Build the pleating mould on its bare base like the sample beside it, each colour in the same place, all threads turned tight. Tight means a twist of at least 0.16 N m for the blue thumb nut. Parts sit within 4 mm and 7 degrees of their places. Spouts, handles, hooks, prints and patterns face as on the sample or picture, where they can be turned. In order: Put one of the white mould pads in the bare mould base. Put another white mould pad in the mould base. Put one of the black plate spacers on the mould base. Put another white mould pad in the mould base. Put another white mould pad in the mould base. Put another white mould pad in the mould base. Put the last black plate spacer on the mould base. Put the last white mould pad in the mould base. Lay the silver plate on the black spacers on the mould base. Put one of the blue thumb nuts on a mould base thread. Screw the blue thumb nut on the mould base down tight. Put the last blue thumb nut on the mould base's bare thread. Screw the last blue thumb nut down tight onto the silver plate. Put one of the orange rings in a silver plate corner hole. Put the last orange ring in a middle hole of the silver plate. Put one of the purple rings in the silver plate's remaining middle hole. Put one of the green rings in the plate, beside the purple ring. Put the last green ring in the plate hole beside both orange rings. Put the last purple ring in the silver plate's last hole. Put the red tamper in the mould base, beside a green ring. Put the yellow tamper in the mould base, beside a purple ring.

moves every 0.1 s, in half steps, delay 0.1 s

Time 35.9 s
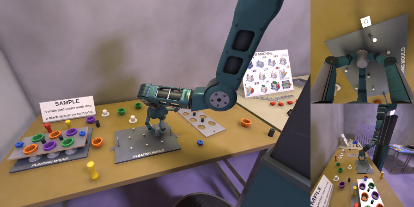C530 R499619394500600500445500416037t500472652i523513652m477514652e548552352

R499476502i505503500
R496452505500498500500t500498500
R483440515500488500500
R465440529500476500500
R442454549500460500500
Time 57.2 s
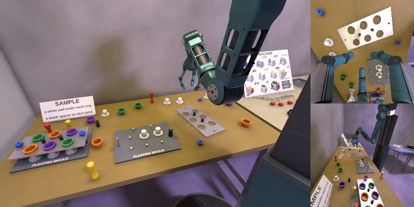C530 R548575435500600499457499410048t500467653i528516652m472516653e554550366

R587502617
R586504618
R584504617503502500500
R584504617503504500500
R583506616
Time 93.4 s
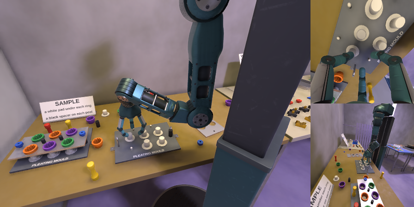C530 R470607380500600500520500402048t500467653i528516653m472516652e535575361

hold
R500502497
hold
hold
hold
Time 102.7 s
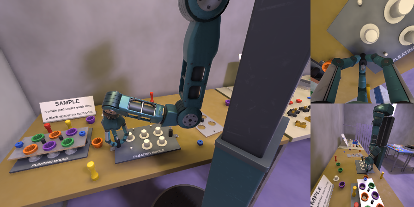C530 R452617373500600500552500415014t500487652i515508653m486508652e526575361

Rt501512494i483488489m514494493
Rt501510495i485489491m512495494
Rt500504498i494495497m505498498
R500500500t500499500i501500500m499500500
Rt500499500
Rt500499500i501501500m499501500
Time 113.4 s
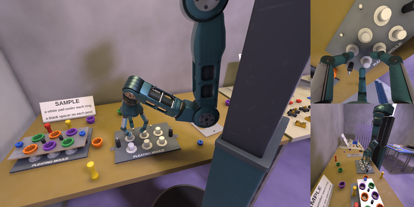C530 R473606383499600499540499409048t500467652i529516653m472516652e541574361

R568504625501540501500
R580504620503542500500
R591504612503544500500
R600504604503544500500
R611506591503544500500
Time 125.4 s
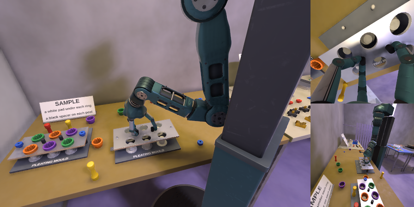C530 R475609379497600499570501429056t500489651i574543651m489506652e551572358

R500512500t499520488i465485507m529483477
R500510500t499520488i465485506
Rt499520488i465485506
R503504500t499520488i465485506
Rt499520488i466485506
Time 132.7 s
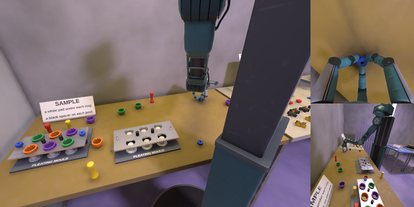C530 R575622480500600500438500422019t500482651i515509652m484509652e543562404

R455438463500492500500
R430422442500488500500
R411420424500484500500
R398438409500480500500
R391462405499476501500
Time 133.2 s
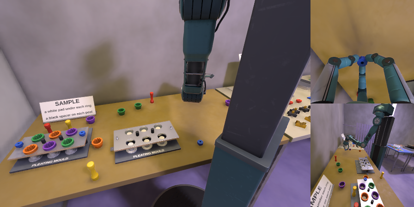C530 R560605467501600501445501416019t500482651i515509652m484509652e537568393

R390484403496474501500
R392496406497470500500
R391502405499466501500
R391504405499464501500
R391504405497458503500
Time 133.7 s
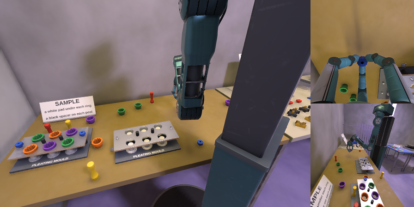C530 R532601443501600501469501405019t500482651i515509652m484509652e529574369

R391504405499454501500
R391504405499448501500
R391504405499442501500
R390504406497436503500
R388504404497432503500
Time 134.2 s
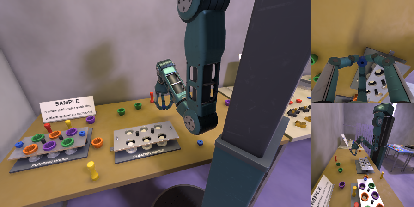C530 R502602416501600501518500402019t500482651i515509652m484509652e537574349

R390504406499432501500
R391504405499430501500
R390504406497430503500
R388504404497434503500
R391504405499438501500
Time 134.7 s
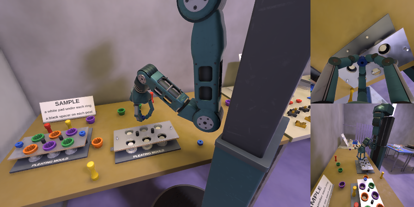C530 R478602395501600501567500425019t500482651i515509652m484509652e542573354

R394506407499444501500i481490490m520488488
R407512419497456503500
R425516436497466503500
R451516458499478501500
R473514476499488501500t500513494i481490489
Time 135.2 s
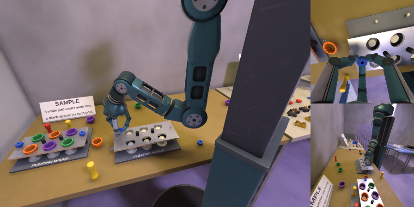C530 R454604374501600501591500459019t500482651i515509652m484509652e530575361

R488508490
hold
hold
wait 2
R501504501
R500506503
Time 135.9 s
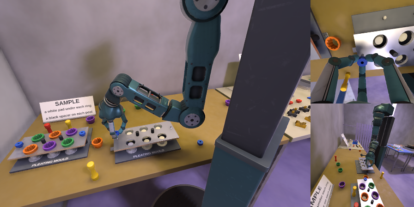C530 R453605373500600500592500460019t500482651i515509652m484509652e529575361

R500508503
R500512500i481491489
R500514500
R500514500i481491489
R500514500i481491489
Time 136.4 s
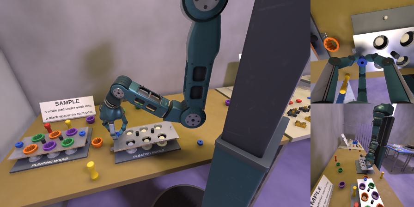C530 R453607373500600500592500460019t500482651i515509652m484509652e530575361

R500514500i481491489
R500512500i481491489
Ri481491489
Ri481491489
Ri481491489
Ri481491489m520488487
Rt500507497i489495495m512493494
Rt500501500i499499500m501499500
R501502501t500499500i501500500m499500500
Rt500498500i501501500m499501500
Rt500498499i502501499m499501499
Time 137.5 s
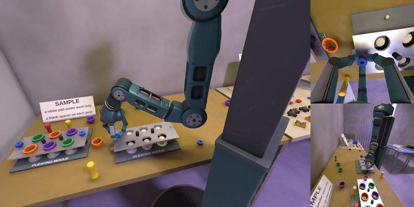C530 R453609373500600500592500460023t500480652i516510652m482510653e531575361

Rt500498500m498501500
R499502499t500492500i508505500m493504500
R496500496t500489501i510506501m489506500
R498498491m492505500
R503500489
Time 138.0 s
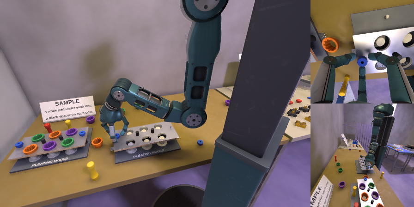C530 R452609373500600500592500460043t500470652i525515652m473515652e530575361

R512500489
R522502494i501501500
R528502507
R527502524
R515504537
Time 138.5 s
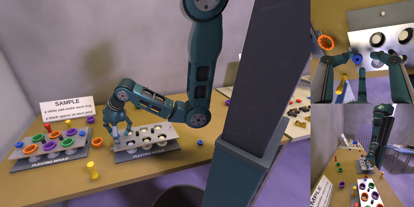C530 R457608373500600500592500460049t500466653i528516653m472516652e535575361

R492502545
R469502537
R451502518
R444502495
R442502478m508495499
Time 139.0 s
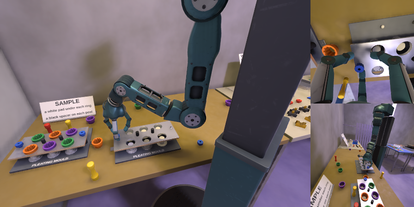C530 R451608379500600499592500461054t500468652i528516653m464521654e527575362

R462504461m511494498
R488504449m505497499
R514502447m501500500
R536500453
R548502464
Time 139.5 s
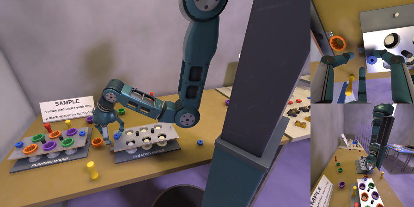C530 R449608369500600500592500460052t500468652i535520654m473516652e527575361

R550502487i491495498
R548504513i497498499
R541504539i499500500
R524504553
R511506560
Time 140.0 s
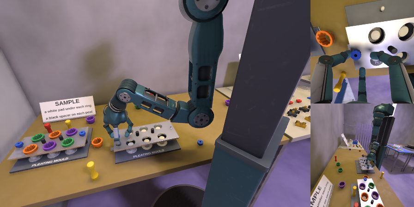C530 R458608372499600500592501460052t500461654i528516652m473516652e537574361

R488504549t500509498
R460502536t500503499
R445502517t500501500
R442502496t500499501
R446502479
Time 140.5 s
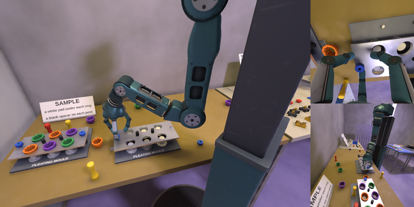C530 R451608379500600499592500461053t500469652i528516653m464521654e527575362

R462504461t500499500m511494498
R488504449m504498499
R512502445
R536502453m499501500
R548502464
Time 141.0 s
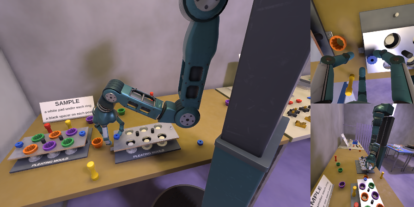C530 R449609369500600500592500460053t500468652i536521654m473516652e527575361

R551502488i490494498
R550504514i496498499
R541504536i499500500
R526504555
R511506560t500508498
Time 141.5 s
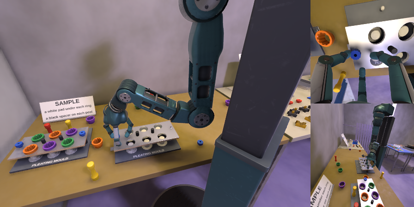C530 R458609372499600500592501460052t500460654i527516653m472516652e537574361

R488504552t500510498
R460500536t500503499
R444502516
R444502495t500499501
R444502478m508495499
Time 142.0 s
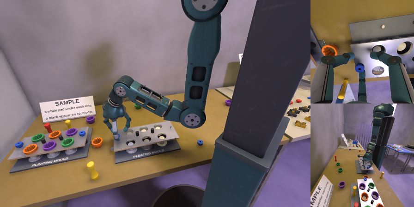C530 R451609379500600499592500461053t500469652i527516653m464521654e527575362

R463504463m510494498
R488504449
R514502447m501499500
R535502452
R545502464i493496498m499501500
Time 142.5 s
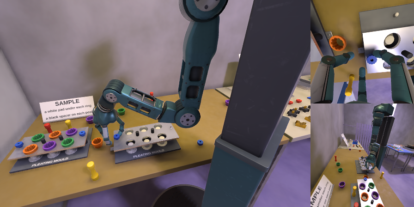C530 R449609369500600500592500460052t500468653i535520654m473516652e527575361

R551502488i491495498
R550504514i497498499
R542504537
R524504553i501500500
R510506561t500508498
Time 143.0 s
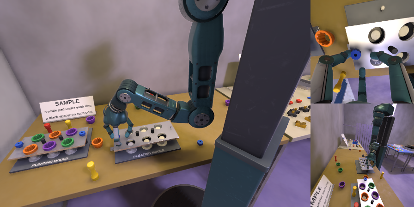C530 R458609371499600500592501461052t500459654i527516652m472516652e537574361

R488504552t500510497
R463502537t500503499
R447502516t500499500
R442502493
R444502478
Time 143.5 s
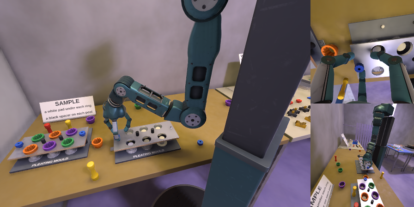C530 R451609379500600499592500461054t500468652i528516652m464521653e527575362

R463504463m510494498
R491504451m504498500
R514500450m501499500
R534500458
R544502468i494496499
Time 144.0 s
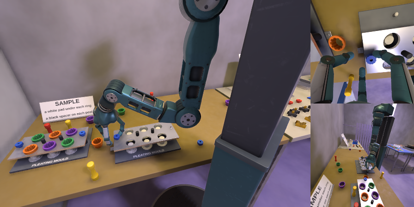C530 R448609370500600501592500460052t500467652i535520654m473516652e525575361

R546504488i492495498
R545504513i497498499m499500500
R534502526i499500500
R520502519
Rt500506499
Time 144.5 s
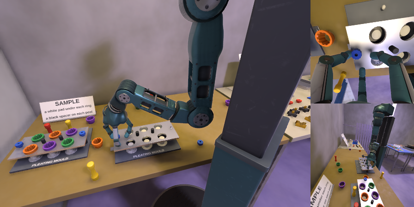C530 R457609369499600500592501461052t500461654i527516652m472516652e536574361

Rt500509498
Rt500510498
R509504516t500511498
R510504534t500513497
R503506548t500514497
R489506548t500513497
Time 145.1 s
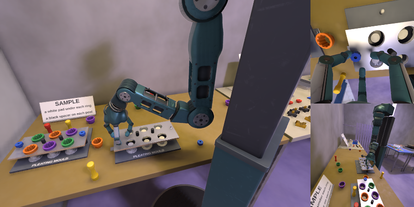C530 R458609373499600500592500461049t500466653i528516652m472516652e536575360

R470502533
R456502514t500496501
R449502495t500493502
R449500479m506497499
R465502467m508495499
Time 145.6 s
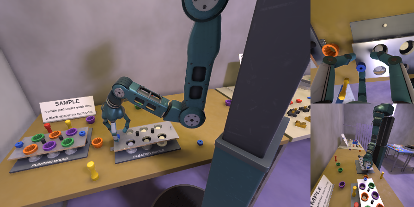C530 R450609377500600500592500460049t500470652i528516652m468519653e526575362

R491502457m503498499
R513502455
R529500460m499501500
R544504468
R547502487i493496499
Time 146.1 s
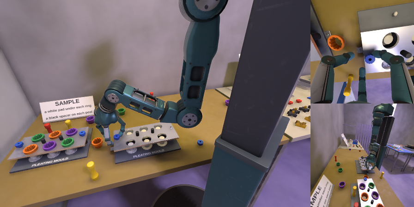C530 R450609369500600500592500460050t500468653i532518653m473516652e530575361

R545504510i497498499
R534504534
R519504548i501500500
R511504560
R493504552t500506498
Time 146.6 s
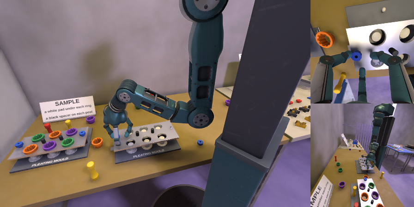C530 R458609373500600500592500461050t500464654i527516652m472516652e536574360

R469502534t500503499
R460502515t500501500
R471500504t500499500
hold
R481500503m506497499
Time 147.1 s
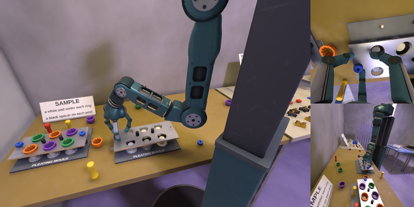C530 R455610379501600500592499461051t500468652i528516652m467519653e530575361

Rm507496499
R482500489m508495498
R483502467m509495498
R485502457m509495498
R494504473m507496498
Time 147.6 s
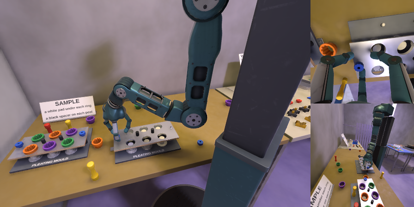C530 R453610375500600500592500461047t500467652i528516653m473516652e530575361

Rm499500500
Rm497502501
hold
Rm497502501
hold
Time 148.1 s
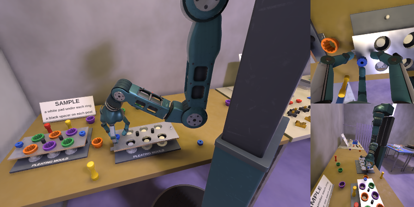C530 R453610373500600500592500460046t500467652i528516653m474515652e531575361

R497504497
R500502497
hold
hold
hold
